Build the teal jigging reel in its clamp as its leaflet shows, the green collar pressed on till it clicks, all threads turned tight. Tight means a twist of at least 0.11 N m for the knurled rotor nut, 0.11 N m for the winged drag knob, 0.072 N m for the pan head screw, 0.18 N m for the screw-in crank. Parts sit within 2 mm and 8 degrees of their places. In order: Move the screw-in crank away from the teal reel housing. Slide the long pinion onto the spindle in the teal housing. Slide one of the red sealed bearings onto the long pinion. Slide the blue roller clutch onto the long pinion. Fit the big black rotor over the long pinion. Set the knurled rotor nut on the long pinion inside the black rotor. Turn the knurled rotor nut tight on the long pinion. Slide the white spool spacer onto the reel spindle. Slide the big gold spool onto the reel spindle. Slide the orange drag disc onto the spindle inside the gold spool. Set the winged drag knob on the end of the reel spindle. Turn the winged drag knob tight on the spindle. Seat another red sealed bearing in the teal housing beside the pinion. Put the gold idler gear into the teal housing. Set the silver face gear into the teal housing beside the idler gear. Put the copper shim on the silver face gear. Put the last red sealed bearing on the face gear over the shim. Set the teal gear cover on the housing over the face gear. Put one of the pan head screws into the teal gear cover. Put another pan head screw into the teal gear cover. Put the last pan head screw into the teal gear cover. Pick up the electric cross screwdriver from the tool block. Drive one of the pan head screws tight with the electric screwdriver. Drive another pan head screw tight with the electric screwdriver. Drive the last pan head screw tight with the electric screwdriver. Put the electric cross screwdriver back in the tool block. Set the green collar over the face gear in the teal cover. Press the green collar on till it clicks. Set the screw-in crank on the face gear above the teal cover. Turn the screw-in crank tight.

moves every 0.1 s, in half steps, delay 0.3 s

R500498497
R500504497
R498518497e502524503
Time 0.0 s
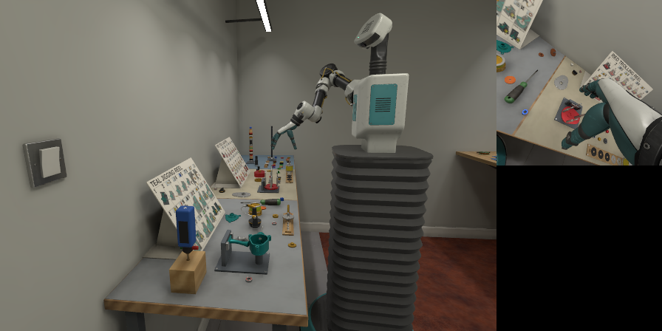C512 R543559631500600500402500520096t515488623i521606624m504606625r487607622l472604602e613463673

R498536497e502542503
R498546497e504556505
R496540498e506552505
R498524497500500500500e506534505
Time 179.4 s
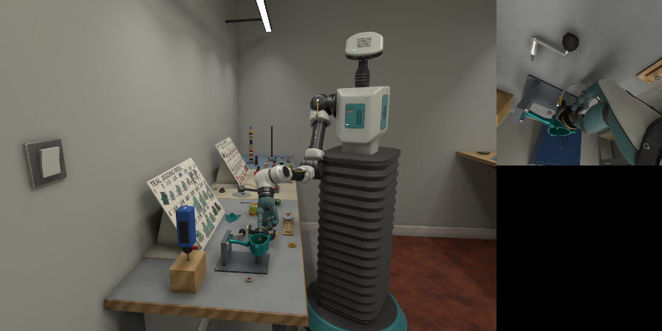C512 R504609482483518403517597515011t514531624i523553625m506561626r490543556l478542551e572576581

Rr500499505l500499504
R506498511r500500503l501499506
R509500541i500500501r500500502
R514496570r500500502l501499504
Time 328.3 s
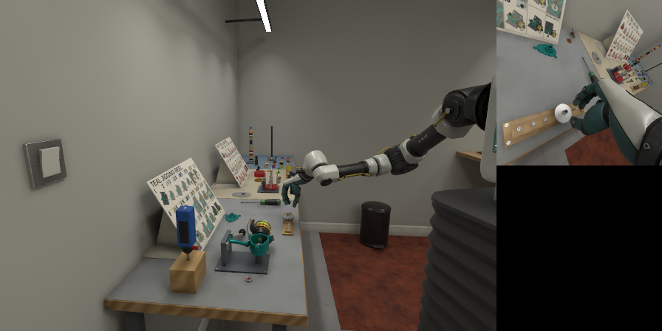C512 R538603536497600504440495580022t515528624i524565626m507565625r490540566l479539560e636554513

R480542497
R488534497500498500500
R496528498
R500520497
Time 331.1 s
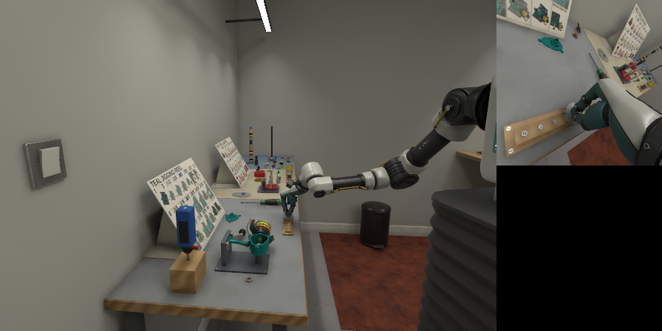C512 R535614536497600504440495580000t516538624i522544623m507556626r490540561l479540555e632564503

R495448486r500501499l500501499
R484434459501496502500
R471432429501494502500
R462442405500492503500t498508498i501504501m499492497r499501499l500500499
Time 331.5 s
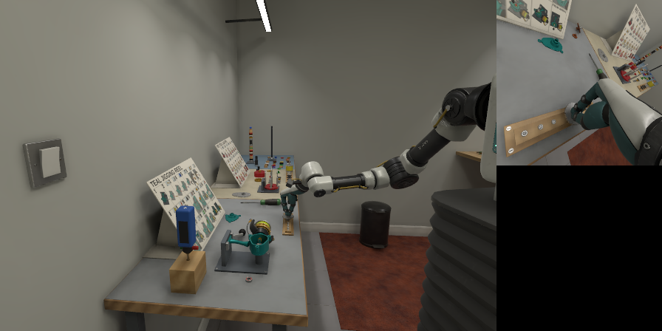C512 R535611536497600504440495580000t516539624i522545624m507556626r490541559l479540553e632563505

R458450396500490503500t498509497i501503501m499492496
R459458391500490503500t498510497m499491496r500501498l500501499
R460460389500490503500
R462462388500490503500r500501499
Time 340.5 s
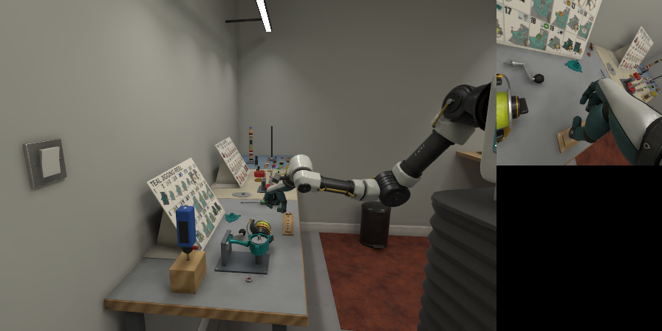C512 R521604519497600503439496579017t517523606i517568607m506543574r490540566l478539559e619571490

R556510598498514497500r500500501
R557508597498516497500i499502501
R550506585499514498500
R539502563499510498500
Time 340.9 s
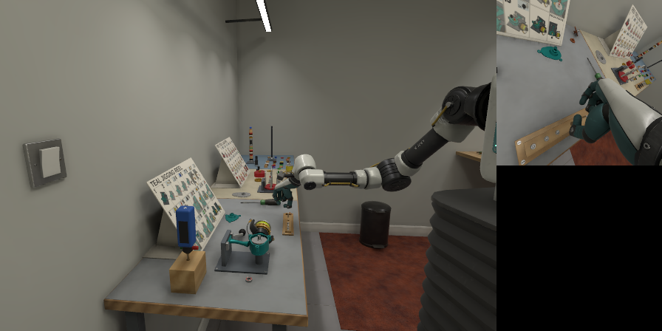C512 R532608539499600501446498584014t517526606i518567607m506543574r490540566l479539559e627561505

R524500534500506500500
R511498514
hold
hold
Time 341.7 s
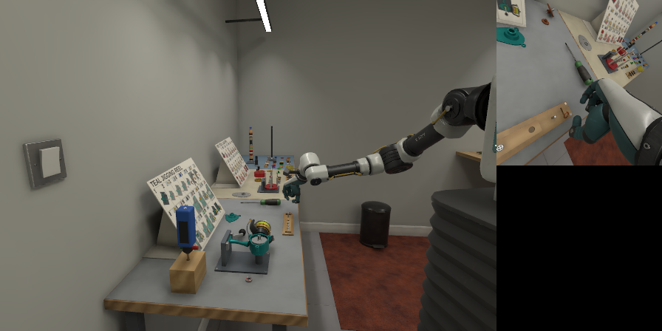C512 R541610556500600500454500589015t517526606i517569608m506543574r490540566l479539559e632553513

R520506503500476500500
R518504501500476500500
R512502499500484500500
hold
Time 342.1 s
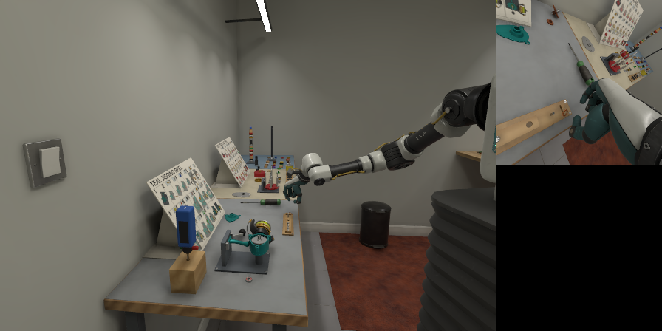C512 R544611556500600500445500584015t517526606i517569608m506543574r490540566l479539559e636548516

R500498497500498500500
hold
hold
R490522500
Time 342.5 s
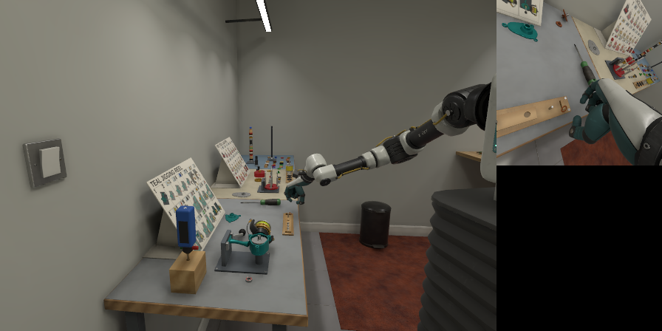C512 R545612556500600500439500579015t517526606i517569608m506543574r490540566l479539559e638545518

R480548500
R479556496
R486544495
R495530496
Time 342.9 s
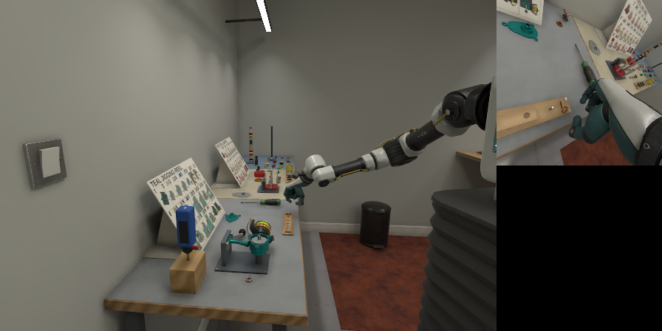C512 R544616557500600500439500579015t517526606i517569608m506543574r490540566l479539559e635552514

R500524497
R500514497
R502506499
hold
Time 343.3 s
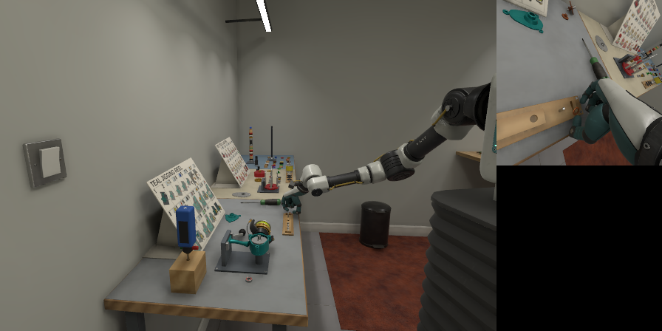C512 R541624556500600500439500579015t517526606i517569608m506543574r490540566l479539559e631559508

hold
Rt501504500i501495500
hold
Rt500504500i500495500
Ri500495500
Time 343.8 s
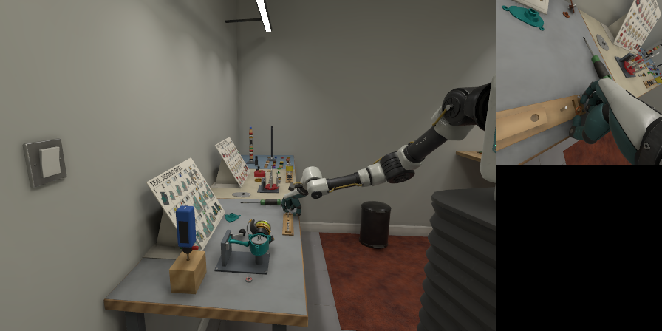C512 R541625557500600500439500579014t517526606i517567608m506543574r490540566l479539559e631560507

Rt500502500i501495500
Rt500502500i501495500
R500498497t500503500i500495500
Rt500503500i500495500
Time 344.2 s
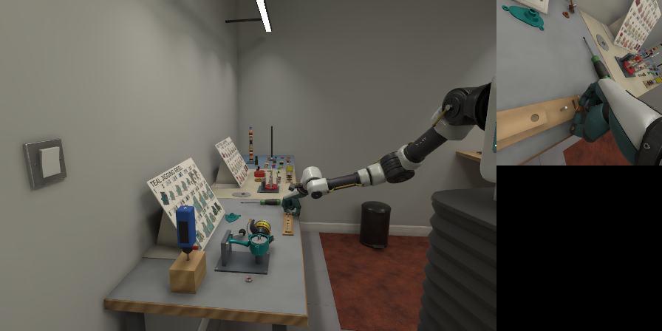C512 R542625557500600500439500579006t517531606i518561608m506543574r490540566l479539559e631560507

Rt500503500i500495500
Rt500501500i500499500
Rt501501499i501498498m500500499r500500499
Rt501502498i501497498m500500497r500500497l500500498
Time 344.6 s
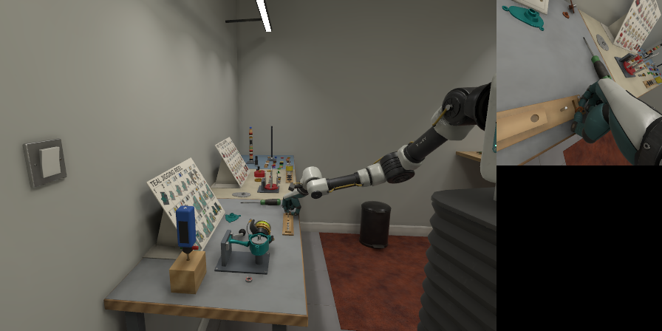C512 R541625557500600500439500579001t517534607i518557608m506543574r490540566l479539559e631560507

Ri501496498
Rt500502499m500500497r500500497l501500497
Rm500500497r500500497
Rm500500497r500500497l500501498
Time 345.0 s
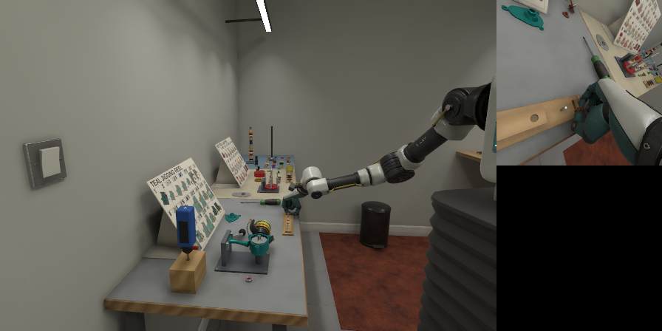C512 R542625557500600500439500579001t518534606i519557608m506543572r490540564l479539558e631560507

Rm500500497r500501498l500501498
hold
Ri500498499
Rt500499500i500499500m500500502r500499501l500499501
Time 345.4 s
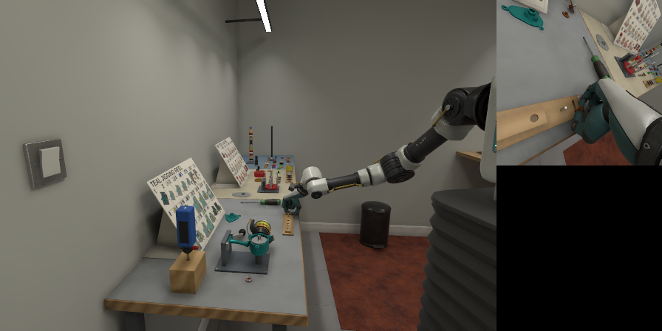C512 R542625557500600500439500579001t518534606i519557608m506543568r490540560l479540555e631560507

Rt500498500i500502500m500500502
Rt500495500i500505500
Rt500491500i499512500m500500502r500500501l500500501
Rt499493500i498513500m500500503r500500502l500500502
Ri498511500m500500504l500501503
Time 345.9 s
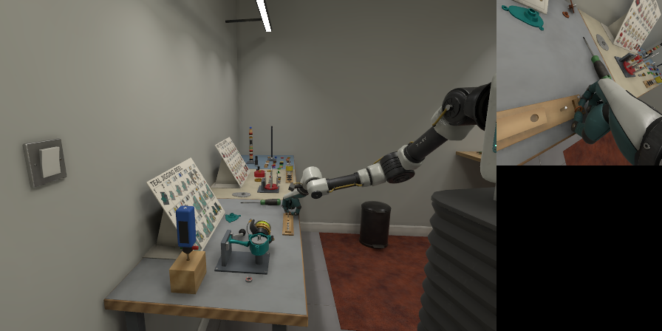C512 R542625557500600500439500579003t518533606i519558608m506543569r490539561l479539555e631560507

Ri498507500r500500502
R502492499m500500502r500500502l501500502
R503486498i499501500
R503482498500502500500i500498500r500501501
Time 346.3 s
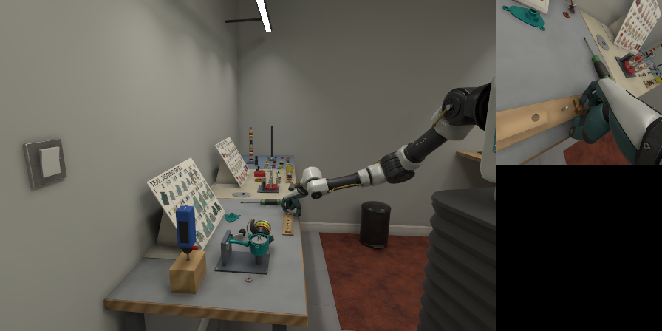C512 R541625556500600500439500579017t517525606i517571607m506543573r490539563l478539558e631560507

R503484498500504503500i500496500r500501501
R504488499499506506500i500496500
R503490498499508508500
R503490498499510511500
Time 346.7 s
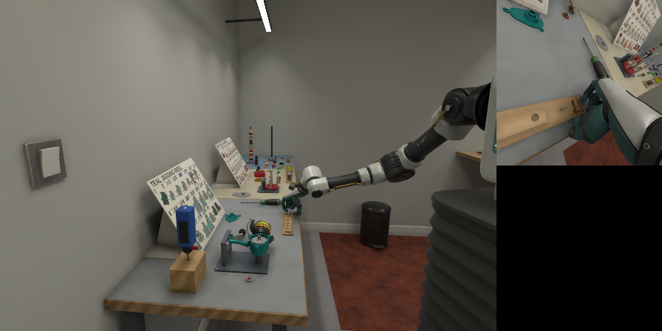C512 R542624556500600500440500580018t517525606i517572607m506543574r491540565l479539559e632559508

R505492496498514514500
R506492495498518517500
R508492497497520520500
R508492497497524522500
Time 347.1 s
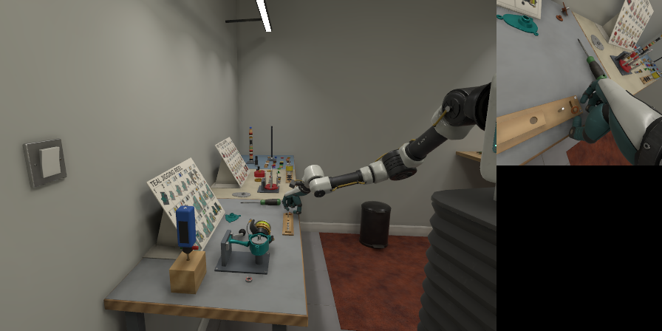C512 R542622556494600499445497583016t517525606i517569607m506543574r491540566l479539559e635558510

R508494497495528526500
R508496494495530529500
R508496494495530529500
R506496495496528528500
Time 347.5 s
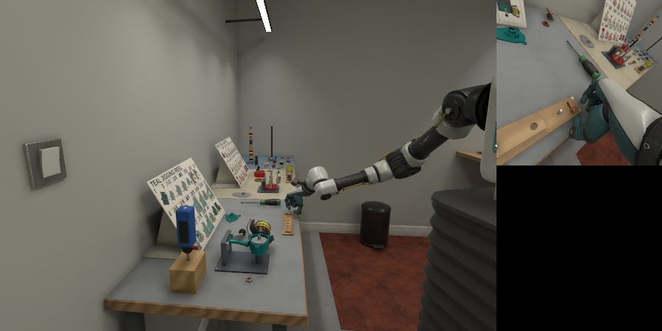C512 R543621556480598499459492591016t517525606i517569607m506543574r491540566l479539559e640557511

R505496494497526525500
R505498494497524522500
R505496494496522521500
R505496496496522521500
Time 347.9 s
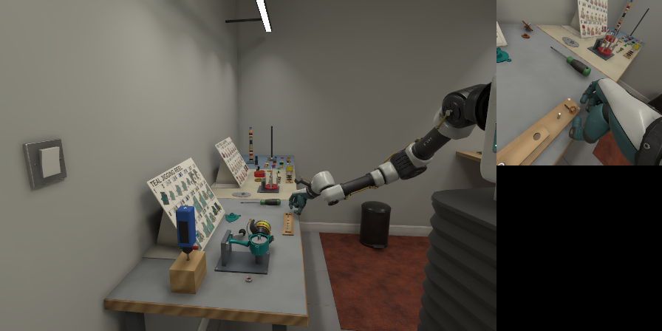C512 R543621556461592502479489597016t517525606i517569607m506543574r491540566l479539559e644558509

R505496496496522521500
R504498495497522520500
R504498495499522521500
R504498495497522522500
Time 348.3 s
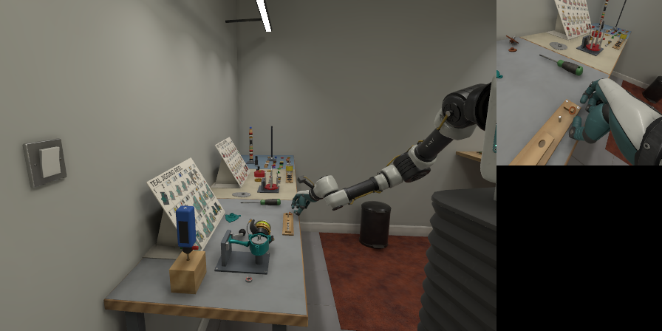C512 R544620555449586507496490599016t517525606i517569607m506543574r491540566l479539559e645561508

R505498494496522521500
R504496495496520521500
R504496495497520520500
R504496495499522521500
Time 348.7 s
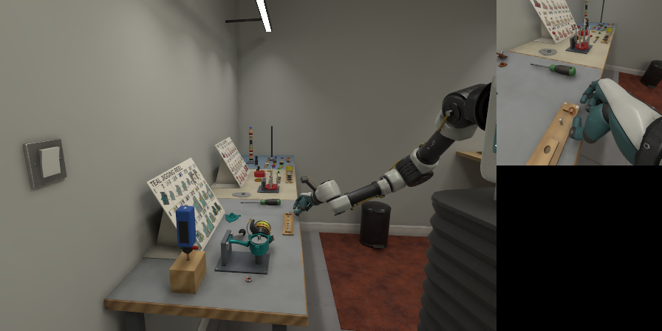C512 R544620555438577514513492599016t517525606i517569607m506543574r491540566l479539559e646564505

R502498493499522521500
R502498493498518517500
hold
hold
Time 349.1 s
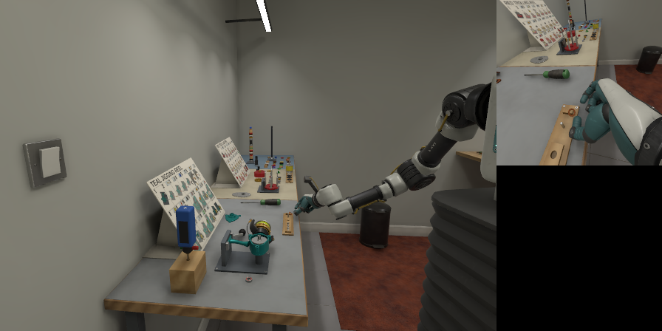C512 R545620554431569522528497596016t517525606i517569607m506543574r491540566l479539559e646567501

hold
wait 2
R499496498
hold
hold
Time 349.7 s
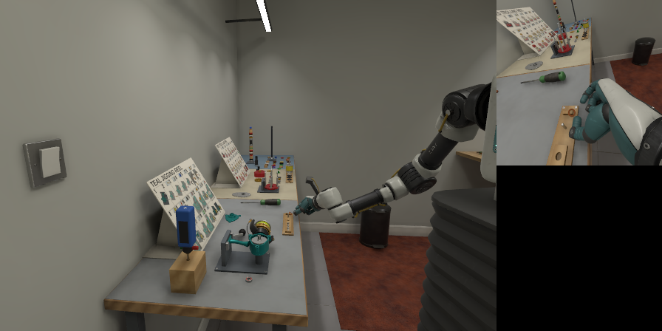C512 R545620554428565526534500594016t517525606i517569607m506543574r491540566l479539559e646568500

R491500502498504494500
R484504502495506491500
R483506501494508489500
R484508499495506491500
R486510501498504494500
R487510503
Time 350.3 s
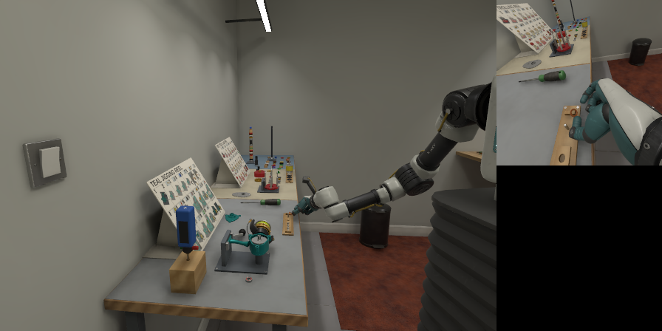C512 R543621555432569526537500593016t517525606i517569607m506543574r491540566l479539559e641570498

R491506502
R496502501
Rt501500501
R499498498
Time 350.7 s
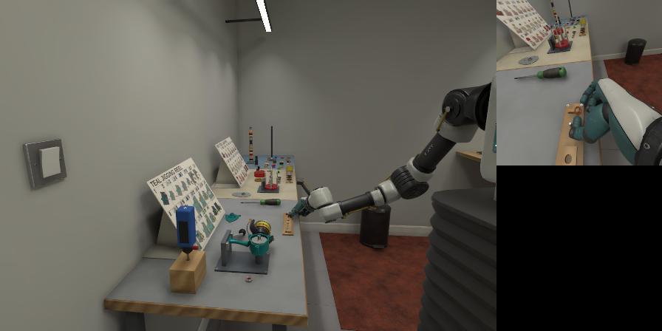C512 R540624555435571527538500592016t516525606i517569607m506543574r491540566l479539559e636571495

hold
Rt501500500
Rt501500500
Rt501505500i500496500
hold
Ri500496500
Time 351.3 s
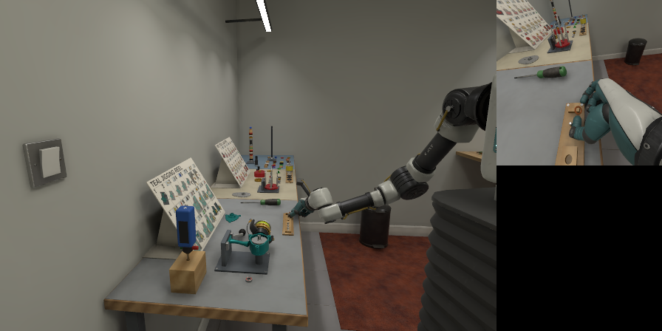C512 R540624555435571527538500592016t516525606i517569607m506543574r491540566l479539559e636571495

Ri501495500
hold
Rt501502500i501495500
Rt501503500i500495500
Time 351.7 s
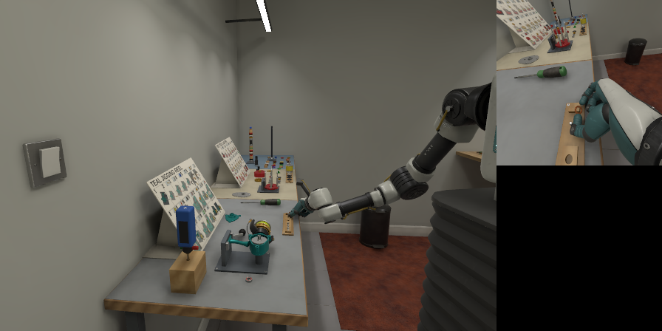C512 R540624555435571527538500592009t517530606i518564607m506543574r491540566l479539559e636571495

Ri500495500
Rt501503500i500501500
Rt500499500i500499499
Rt500501499i501496498m500500499r499500499l500500499
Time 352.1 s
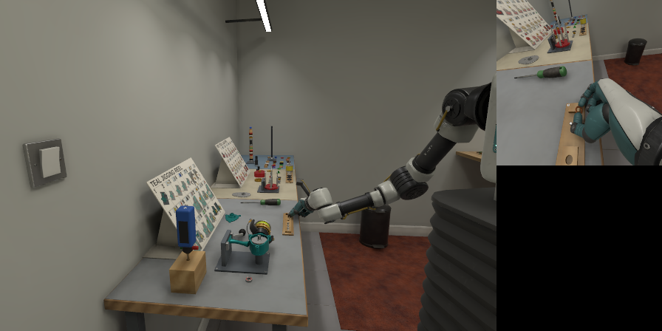C512 R540624556435571527538500592004t517533606i518560608m506543574r491540566l479539559e636571495

Rm500500497r499500497l500500498
Rr500500497l500500497
Rm500500497r500500497
Rm500500497l500501498
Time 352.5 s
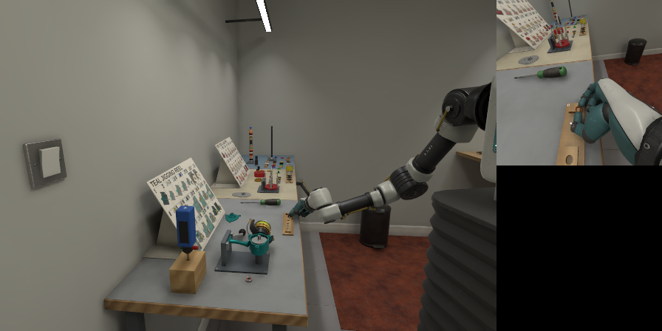C512 R540624556435571527538500592004t518533606i518560608m506543572r490540564l479539558e636571495

Rm500500497r500501498l500501498
Rr500501498
Rt500501499m500501498l500501498
R502494496r500501498
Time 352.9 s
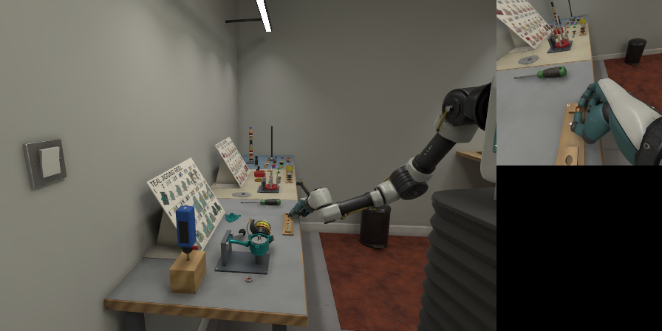C512 R540624555435571527538500592004t518533606i518560608m506543568r490541561l478540555e636571495

R505488494
R508482494
R508476494
R511472494
R509468495
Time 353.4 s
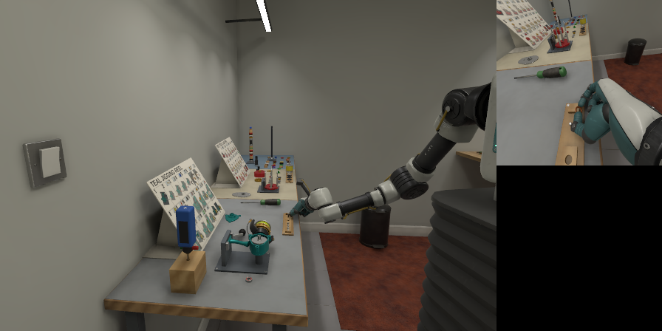C512 R541623555434571527538500592004t518533606i518560608m506544567r490542559l478541553e637571496

R508476497
hold
hold
R499498498
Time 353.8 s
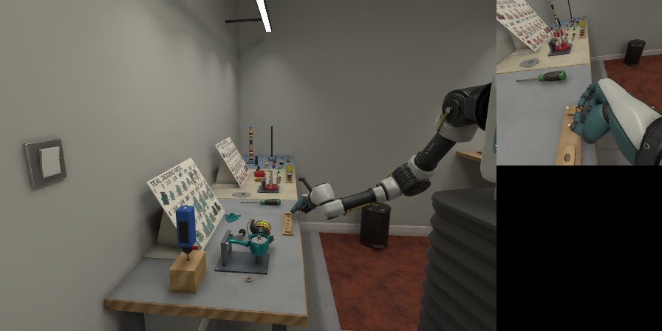C512 R542618554435571527538500592004t518533606i518560608m506544567r490542559l478541553e641568500

hold
R493488478501494494500
R482472443505484486500
R468460416507476480500
R458460406507474477500
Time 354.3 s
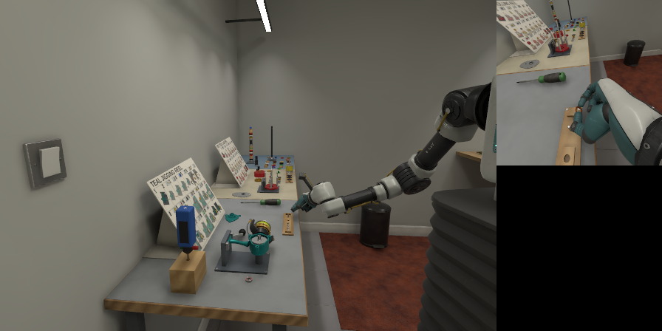C512 R542617553435571526537500593004t518533606i518560608m506544567r490542559l478541553e641568500

R451464407505472474500
R446470410505472474500
R445472416505470474500
R446474418505472474500
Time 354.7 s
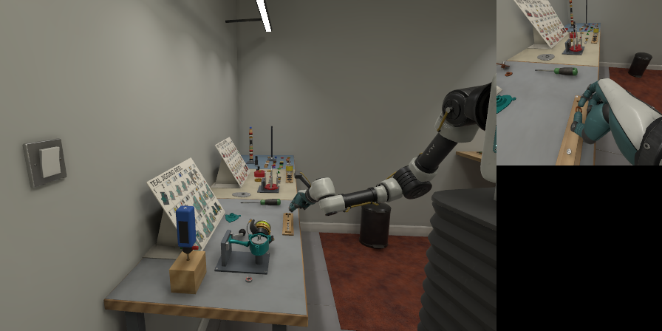C512 R535611536443580519520492598004t518533606i518560608m506544567r490542559l478541553e638573494

R446472418504472472500
R447470415502472473500
R451470414502472473500
R453470413502472473500
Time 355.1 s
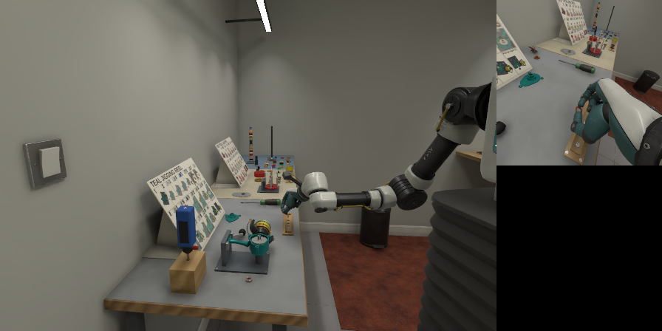C512 R525606519456589511499487599004t518533606i518560608m506544567r490542559l478541553e626578482

R456470410504472472500
R458470409502474470500
R461472407502474470500
R462474405502474470500
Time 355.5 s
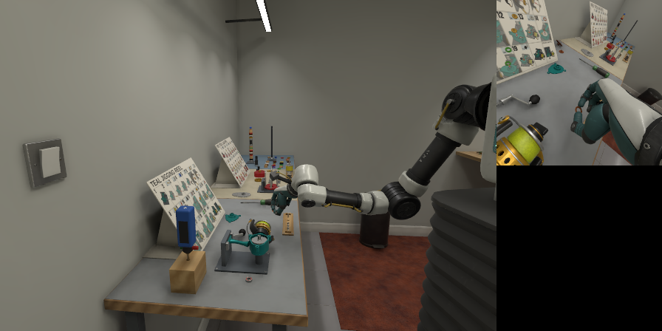C512 R516601502471596506478487597004t518533606i518560608m506544567r490542559l478541553e613579468

R465482403504474472500
R466488400504474472500
R467500399504474472500
R470510399504474472500
